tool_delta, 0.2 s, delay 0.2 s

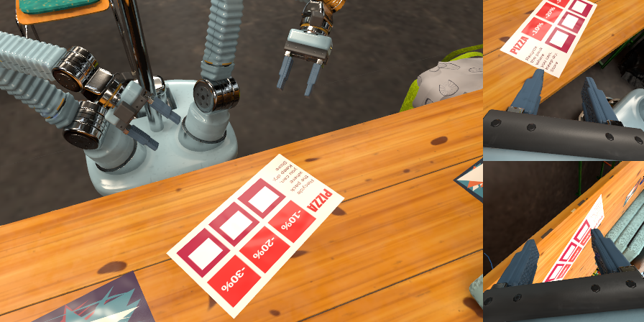R -177 659 617, 75 63 -21, 66 -68 32, 75. L 121 590 686, -31 63 -71, -91 2 42, 55. Camera 1490, 0 78 63, 100 0 0

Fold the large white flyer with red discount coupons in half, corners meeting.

R518504553514473433495 L523457558503495497495
